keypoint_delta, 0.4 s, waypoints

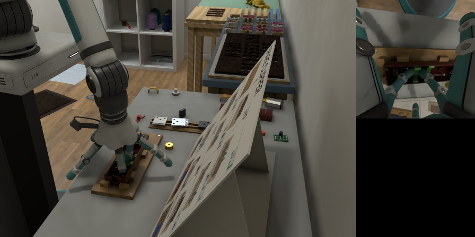R -141 532 704, 2 99 15, 88 -9 46, 156, tips 0 -127 121, 112 -36 129, 7 12 147, -69 95 129, -12 -4 146. Base. Camera 1364, 0 50 87, 100 0 0

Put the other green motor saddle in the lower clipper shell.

R500501500t500502502i500500500m501502500r500500500l498499500
